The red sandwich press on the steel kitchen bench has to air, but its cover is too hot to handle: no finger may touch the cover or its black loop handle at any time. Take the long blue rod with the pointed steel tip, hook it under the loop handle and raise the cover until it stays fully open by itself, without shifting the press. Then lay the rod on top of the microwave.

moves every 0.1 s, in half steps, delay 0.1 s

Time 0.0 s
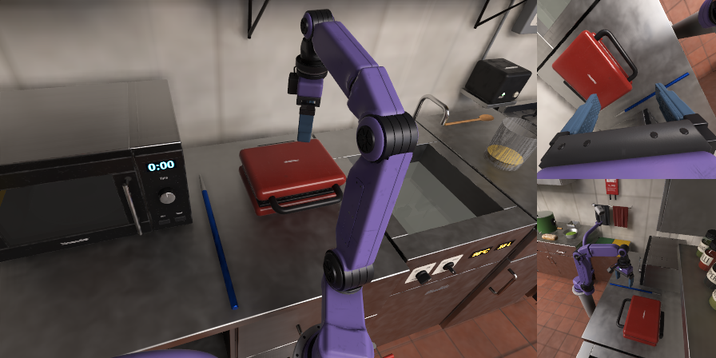C542 R528599405505600504487504401094e546560342

hold
R495506497502510501500
R486516493502524504496
R472528488503540507500
R462538482503558509493
R454544479505572511500
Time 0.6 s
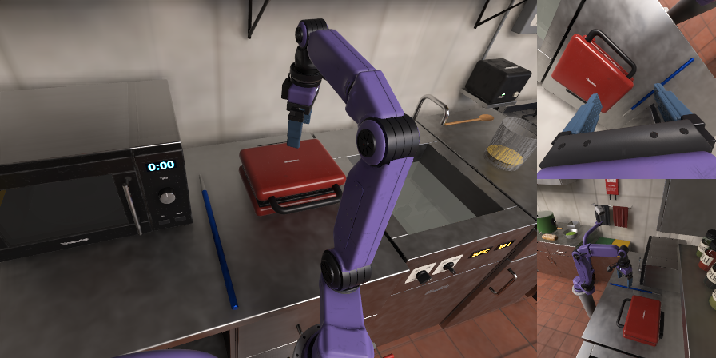C542 R522605403501600505458505410087e545560338

R451548479505580513497
R451550479503582514500
R453550480502582516497
R455548482500582517500
R456546483498582518497
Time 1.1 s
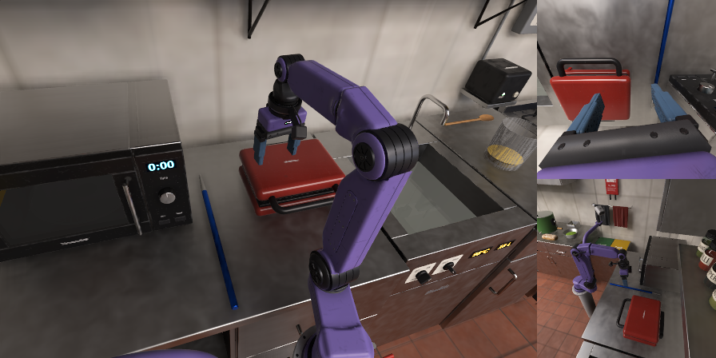C542 R509618397493599510406497465081e542560331

R456548483497582519500
R457546485495582518497
R460546488495580518500
R462546489494580520497
R462544489491580520500
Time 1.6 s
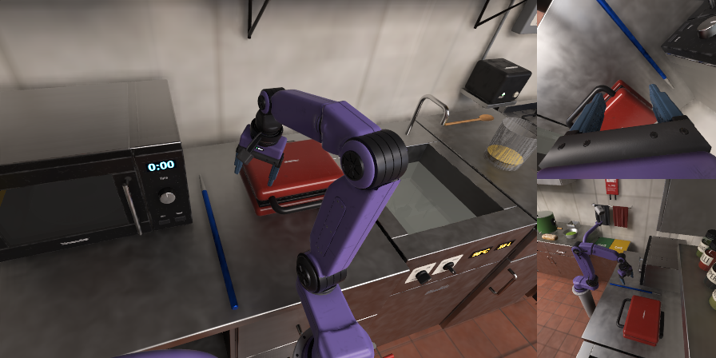C542 R497632393485598514411480541072e537560327

R463542490490580522497
R465542491490580522500
R467542492487580523497
R467542495484580523500
R469540496484578523497
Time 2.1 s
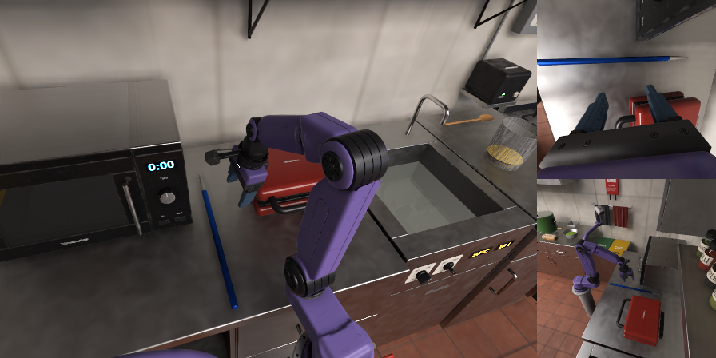C542 R488644391476596517470476592066e530560327

R471540497484578523500
R472540498483578525497
R474538499482576527500
R474536502479576527497
R476538503478576526500
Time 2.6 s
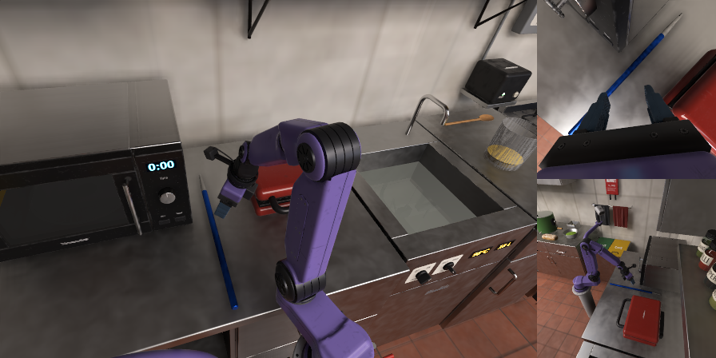C542 R480655391468592522545494589057e522560331

R478538504478574526497
R481536504476572525500
R482534505474570521500
R485532504477558516500
R488528507486540510500
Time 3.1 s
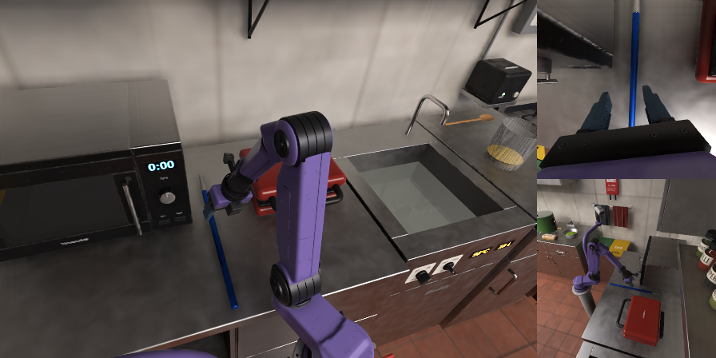C542 R475665392464590524588524541054e515561340

R492518504492522504500
R497508501496506502497
hold
hold
hold
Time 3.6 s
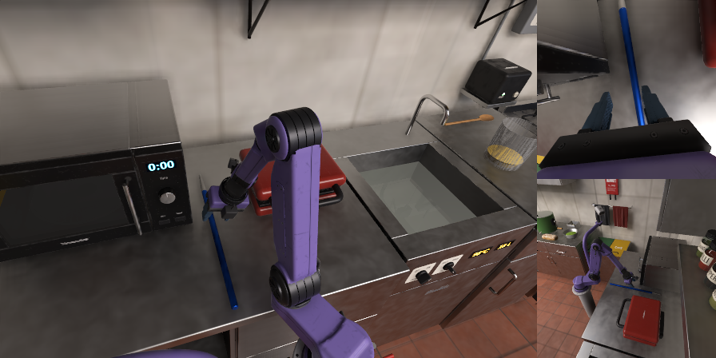C542 R474667392464590524591528531051e513562343

hold
R497512505502500497500
R495526511504500491493
R493542517504500486500
R494550520504500486497
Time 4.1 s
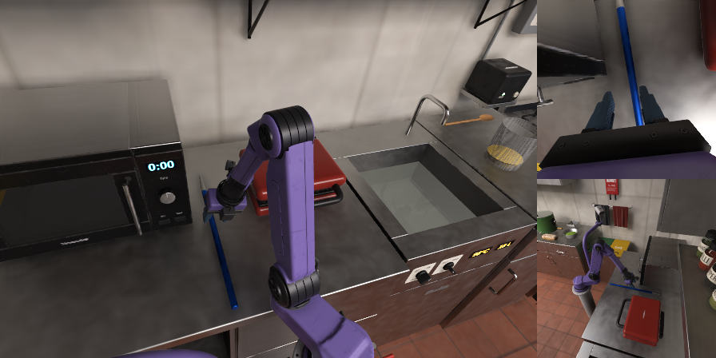C542 R473673395470592526592521532044e509564347

R493546517505500489500
R493536514504500491500e482520541
R495528511e496514538
R497518508e508512532
R498514506e512510525
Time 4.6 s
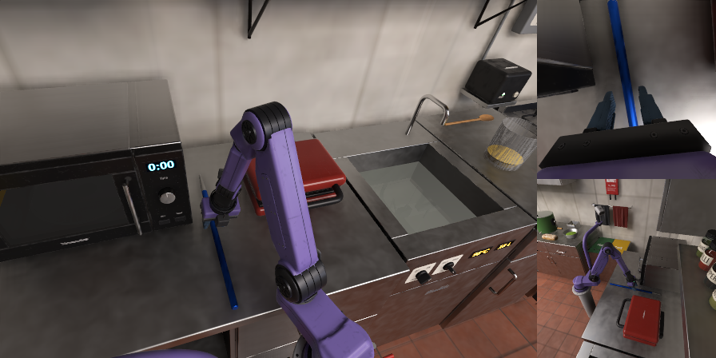C542 R472682398476593528594514532041e504569358

R498516506e510514524
R498520506500500500500e509518523
R499516504e506514516
hold
R497504501500500500460
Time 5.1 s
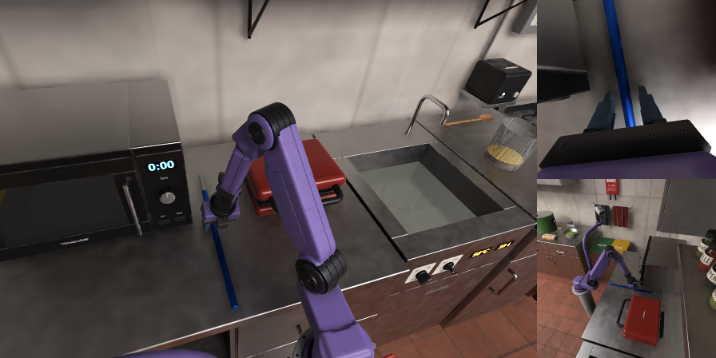C542 R471686400477593528594514532041e506572362

hold
hold
hold
hold
hold
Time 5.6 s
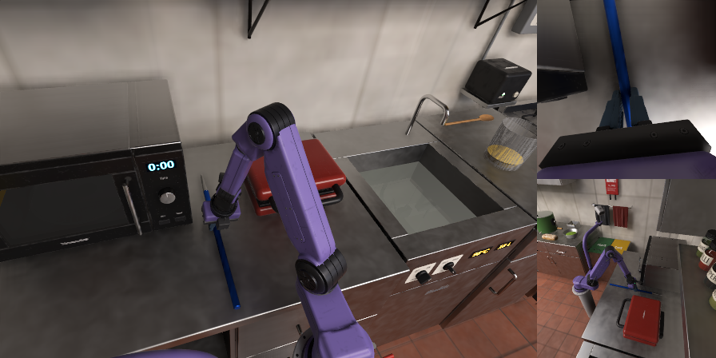C542 R472686400477593529594513532017e506572363

hold
hold
R496496502499498502500
R497490505
R498486506
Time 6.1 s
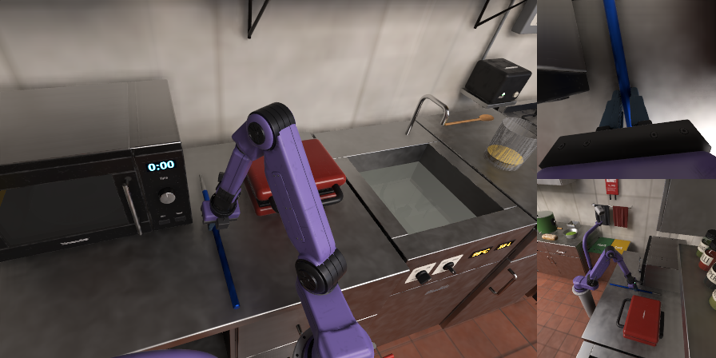C542 R471685400476593528594514532017e506572362

R498486506500498500500
R500486507
R503486502e487492479
R503482502500498500500e487492472
R506476506e493492471
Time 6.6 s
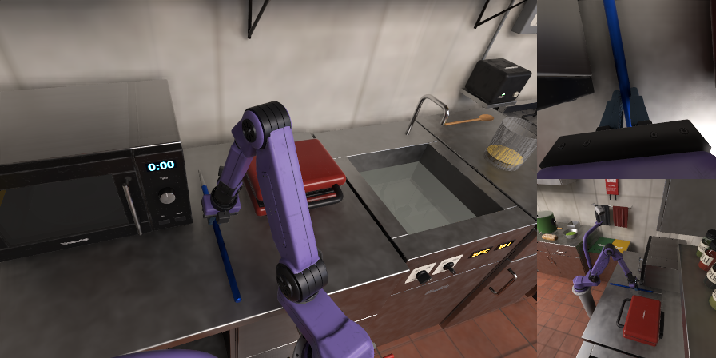C542 R471681402475593528593515534017e503569358

R508474510499498497500
R509472511
R508472510500498500500
R505466513502496501500
R512446522500494500500
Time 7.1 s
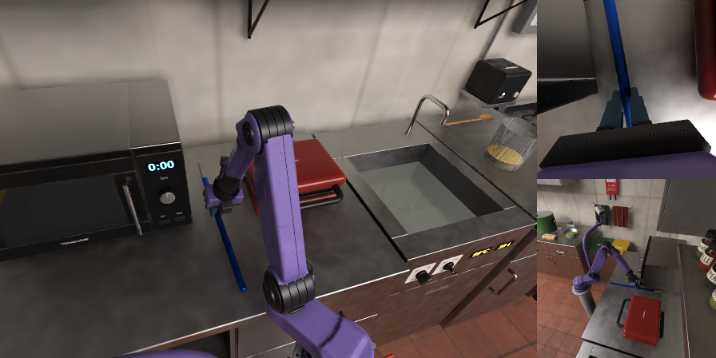C542 R473673405475593527592514537017e505567352

R520426531500492500500
R533422537500490500500
R546428538501488498500
R565442536501486498500
R578456535503484499500
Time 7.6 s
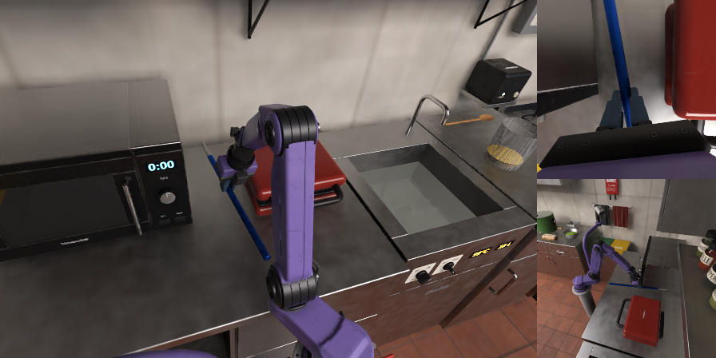C542 R484654414473593524588513546017e515563347

R588468535503484499500
R594480532501484498500
R598488530501484498500
R598492530501486498500
R597490531502486497500
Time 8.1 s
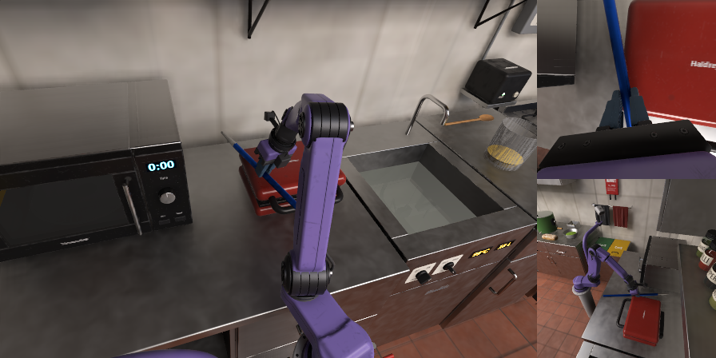C542 R510649423470593521579512560017e528563352

R598490530501484496500
R600492526499484497500
R601492522501486498500
R601492515502488497500
R602492506502488497500
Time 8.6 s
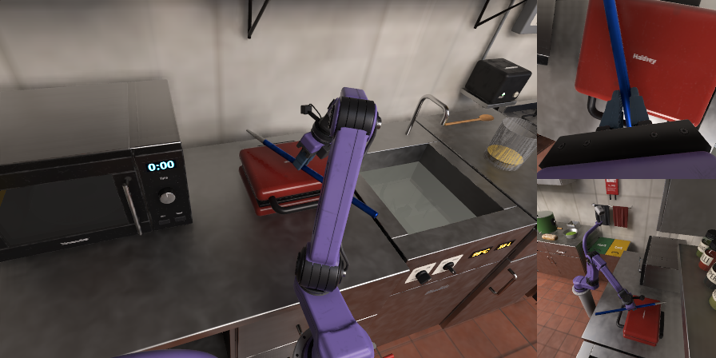C542 R538646429470594518570509571017e541565360

R601494493502488497500
R600494480501490496500
R596496465501492496500
R590496452501496496500
R580498435501498496500
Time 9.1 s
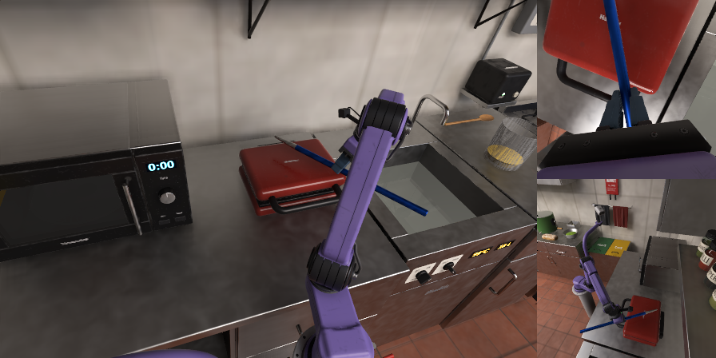C542 R565645423471594517563506577017e553564358

R570500424501500496500
R562500419498502496500
R557500415498504496500
R556502413499504494500
R556502413
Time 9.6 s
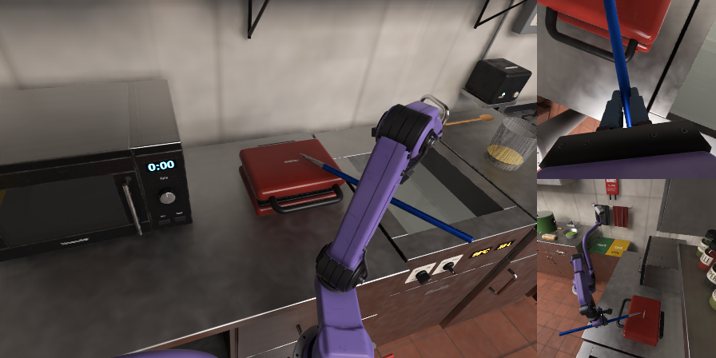C542 R582645400475595518565503576017e555561346

R555502411498504496500
R555502411498504496500
R555502411498504496500
R554502413498504496500
R549514420498504496500
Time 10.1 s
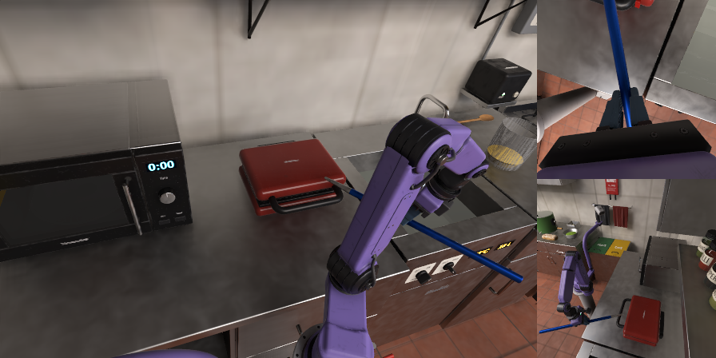C542 R597646376479596518567501574017e557560337

R545528429
R530544452499502497500
R515558474
R504566491
R497564501
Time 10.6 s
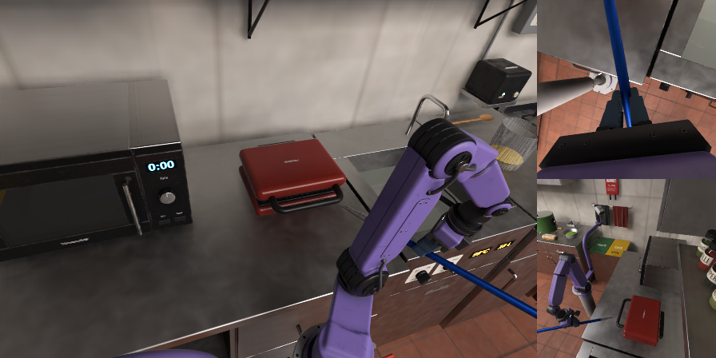C542 R604660365481596518568500573017e567561337

R497552505
R497538505
R497520501
R500504500
hold
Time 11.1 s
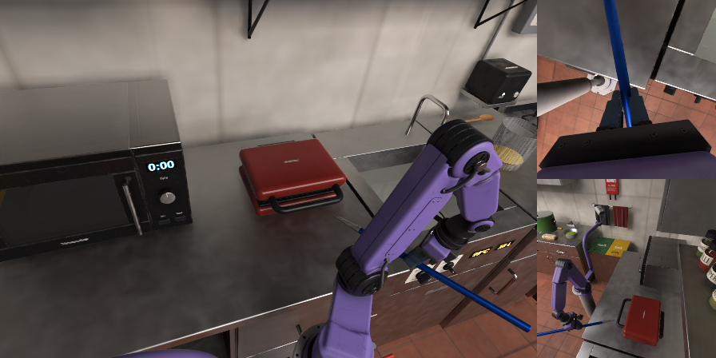C542 R603669365481596518568500573017e573562340

hold
R487500513
R472500527
R462502535
R458502537
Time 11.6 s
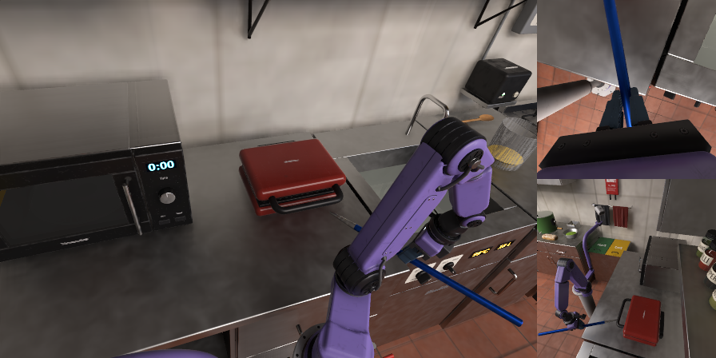C542 R598669370481597518569500573017e570562342

R459498540
R461488536
R472458524503500502500
R483428515506500506500
R484410513509500511500
